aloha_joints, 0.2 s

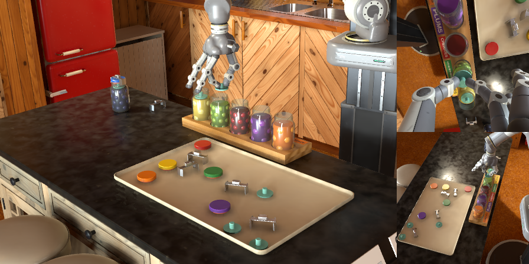R joints 49 27 -6 114 -8 46 -44, 349 -396 197, 0 0 -100, 90 -43 0, 11, tips 0 -19 175, 30 110 168, 0 15 177, -30 111 167. Torso joints 922. Base. Camera 1980 683 816, -75 -55 -38, -57 82 -5
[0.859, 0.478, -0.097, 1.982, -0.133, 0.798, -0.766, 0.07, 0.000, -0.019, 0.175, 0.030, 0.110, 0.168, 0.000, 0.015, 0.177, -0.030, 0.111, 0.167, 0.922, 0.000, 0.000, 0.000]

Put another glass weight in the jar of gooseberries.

[0.885, 0.499, -0.100, 1.966, -0.129, 0.786, -0.793, 0.00, 0.000, -0.018, 0.175, 0.030, 0.110, 0.168, 0.000, 0.013, 0.176, -0.030, 0.111, 0.167, 0.922, 0.000, 0.000, 0.000]
